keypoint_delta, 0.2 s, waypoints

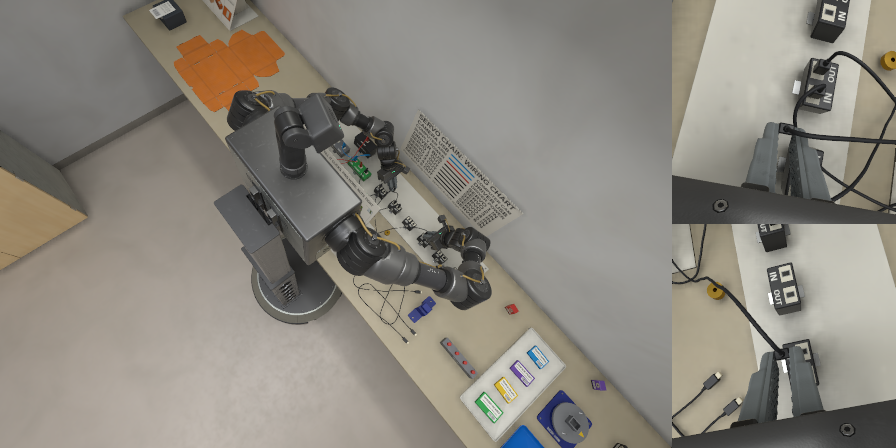R 478 1390 435, -30 88 36, 78 0 63, 12. L 346 1415 669, 30 88 -37, -78 0 -63, 12. Base. Camera 2284, 6 94 32, 100 -6 0

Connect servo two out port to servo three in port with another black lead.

R512525511511500507493500492 L470510499509499507491499492 B500500500
